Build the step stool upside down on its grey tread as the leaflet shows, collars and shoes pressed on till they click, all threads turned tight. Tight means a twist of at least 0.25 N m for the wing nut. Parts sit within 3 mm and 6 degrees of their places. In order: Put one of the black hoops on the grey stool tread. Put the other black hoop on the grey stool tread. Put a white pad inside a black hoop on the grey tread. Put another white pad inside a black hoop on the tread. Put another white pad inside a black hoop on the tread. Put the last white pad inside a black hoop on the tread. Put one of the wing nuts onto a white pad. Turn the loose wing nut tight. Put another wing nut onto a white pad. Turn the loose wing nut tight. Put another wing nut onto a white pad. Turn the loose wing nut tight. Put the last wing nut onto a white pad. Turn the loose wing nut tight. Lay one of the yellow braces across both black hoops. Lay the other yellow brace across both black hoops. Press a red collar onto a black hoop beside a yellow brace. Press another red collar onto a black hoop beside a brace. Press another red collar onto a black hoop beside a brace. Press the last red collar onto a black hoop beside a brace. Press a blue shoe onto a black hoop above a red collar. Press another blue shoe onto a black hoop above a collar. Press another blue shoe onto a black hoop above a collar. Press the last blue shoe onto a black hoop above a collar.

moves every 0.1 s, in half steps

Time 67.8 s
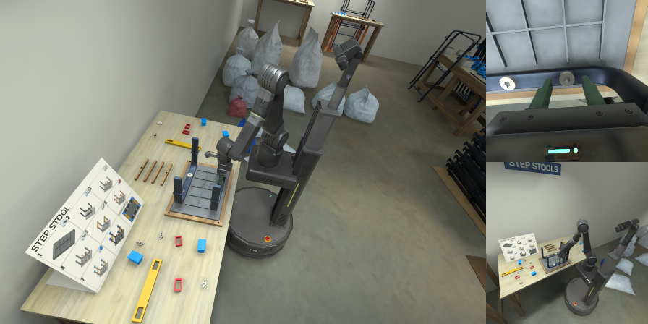C544 R513750474500600500510500599050e550611494

R500406500
R500388500
R500382502
R500380502
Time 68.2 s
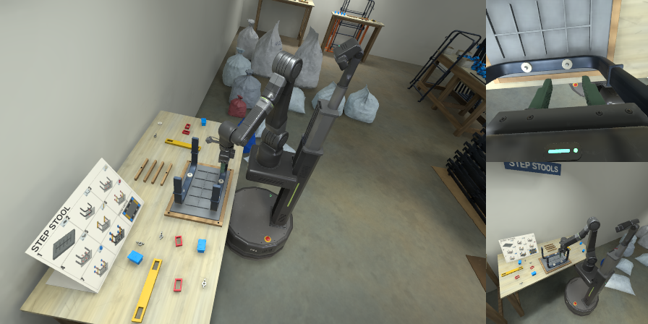C544 R513726474500600500510500599050e565603511

R496382504
R489384511
R480386520
R464404538
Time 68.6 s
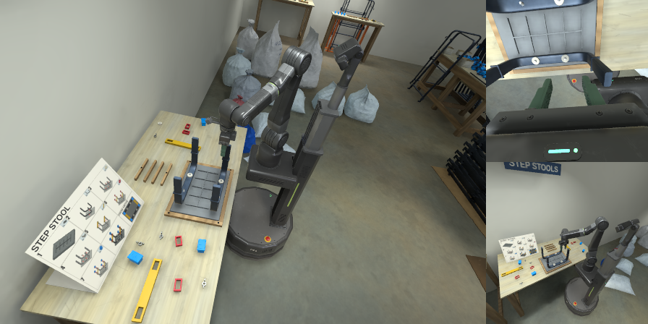C544 R510701477500600499510501600050e576601525

R444432560
R428464576
R420496583
R419518585
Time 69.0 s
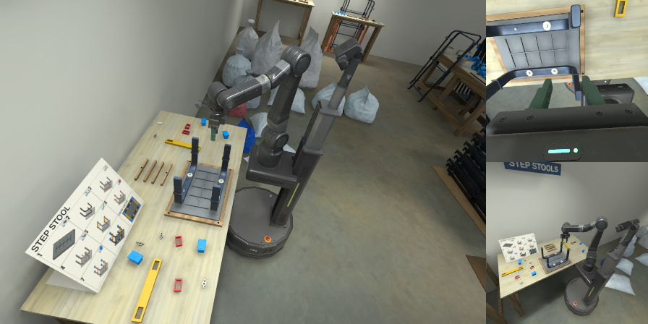C544 R495695493500600499510501599050e575601526

R419524585
R417524587
R417524587
R419526587
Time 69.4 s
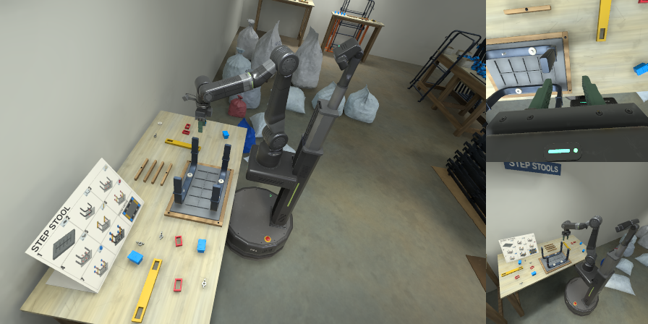C544 R479699510500600499510501599050e562602523

R419526587
R419524587
R419524587
R419524587
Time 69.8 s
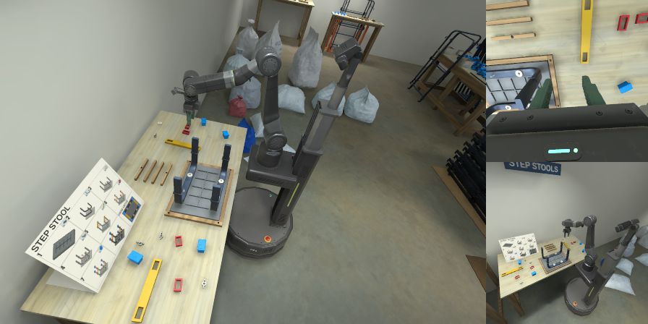C544 R460705531501600499510501599050e546606524

R419526587
R419526587
R421526585
R421526585
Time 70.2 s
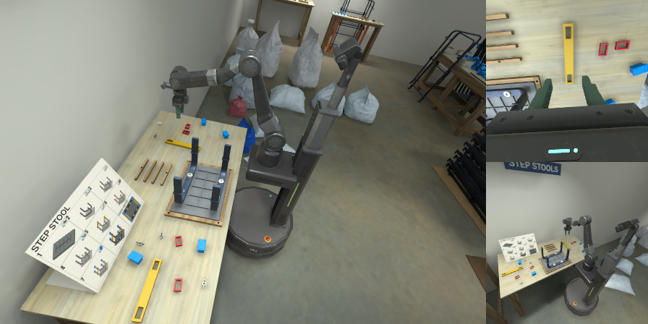C544 R444709547501600499510500599050e527614530

R423528585
R424532583
R424534583
R424538581
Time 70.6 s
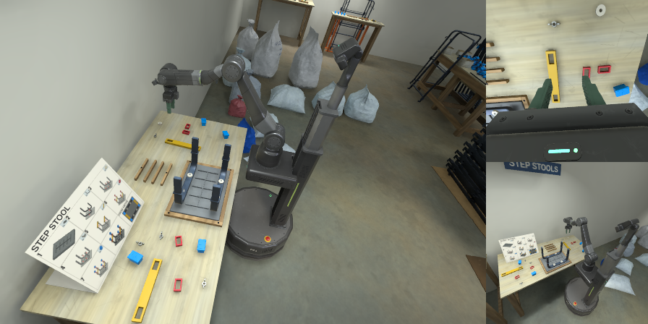C544 R425717568501600500510500599050e510627538

R426542580
R428550576
R432556574
R437566569
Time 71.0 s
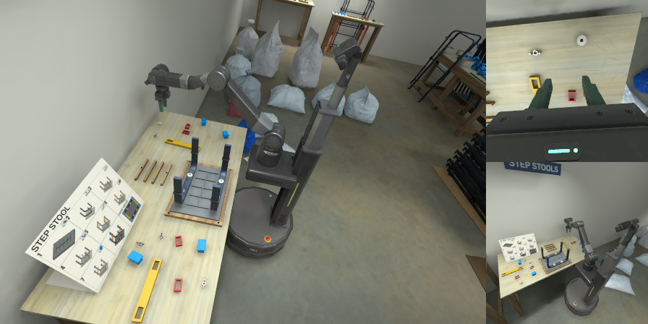C544 R411727582501600500510500599050e494646548

R442576563
R453582549
R469580531
R484566518
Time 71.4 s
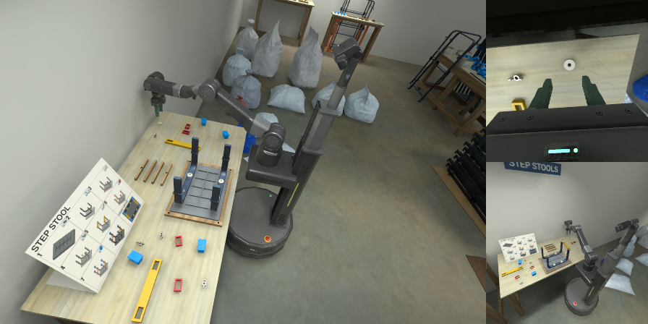C544 R401744594501600500510500599050e483668555

R493548509
R498528502
R502510498
hold
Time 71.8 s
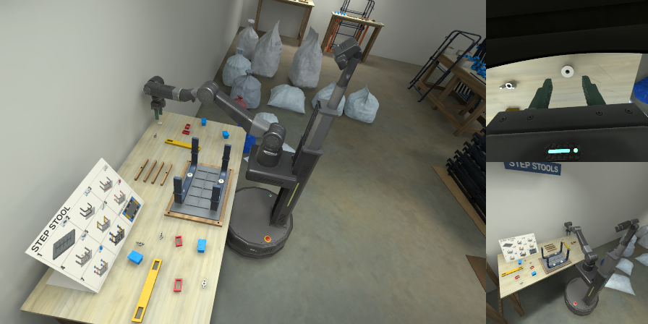C544 R399752595500600500510500599050e481672556

hold
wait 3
R504498498
hold
hold
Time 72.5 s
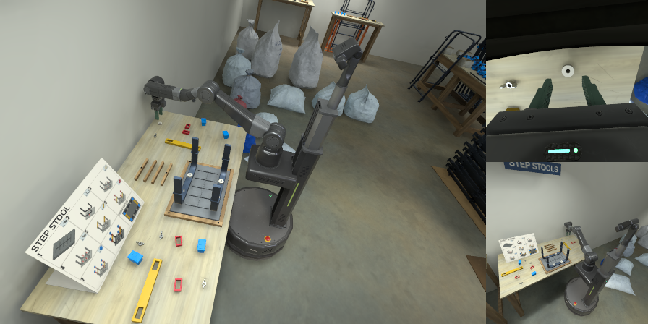C544 R400752595500600500510500599050e481672556

R502498498
hold
R502500498
R502516500
R502534502
R502548502
